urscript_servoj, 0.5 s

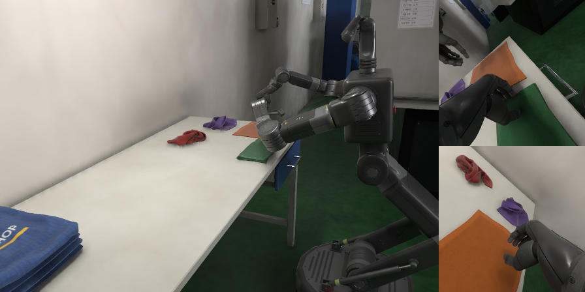R joints 64 59 -45 99 57 -77 31, 564 -351 918, 0 0 -100, 100 -1 0, 26, tips 15 27 124, 21 68 125, 4 68 125, -12 68 121, -28 70 109. L joints 70 5 -69 77 76 -67 -27, 466 -139 819, 0 0 -100, 1 100 0, 30, tips 15 -24 125, 21 -69 126, 4 -69 125, -13 -70 122, -28 -71 109. Torso joints 229. Base. Camera -24 1541 1405, 39 -86 -33, -91 -40 -3
servoj([1.1195, 1.0241, -0.7814, 1.7202, 0.9986, -1.3426, 0.5335]) # right
rq_move(186) # right
set_thumb([0.015, 0.027, 0.124]) # right
set_index([0.021, 0.068, 0.125]) # right
set_middle([0.004, 0.068, 0.125]) # right
set_ring([-0.012, 0.068, 0.121]) # right
set_little([-0.028, 0.070, 0.109]) # right
servoj([1.2180, 0.0814, -1.1986, 1.3513, 1.3328, -1.1753, -0.4780]) # left
rq_move(175) # left
set_thumb([0.015, -0.024, 0.125]) # left
set_index([0.021, -0.069, 0.126]) # left
set_middle([0.004, -0.069, 0.125]) # left
set_ring([-0.013, -0.070, 0.122]) # left
set_little([-0.028, -0.071, 0.109]) # left
set_torso([0.229])
set_base([0.000, 0.000, 0.0000])

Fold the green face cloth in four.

servoj([1.1207, 1.0238, -0.7814, 1.7202, 0.9985, -1.3436, 0.5336]) # right
servoj([1.2102, 0.0973, -1.1973, 1.3634, 1.3345, -1.1750, -0.4817]) # left
rq_move(216) # left
set_thumb([0.015, -0.033, 0.125]) # left
set_index([0.021, -0.060, 0.125]) # left
set_middle([0.004, -0.061, 0.125]) # left
set_ring([-0.013, -0.061, 0.122]) # left
set_little([-0.028, -0.063, 0.109]) # left
set_base([0.000, 0.000, 0.0001])
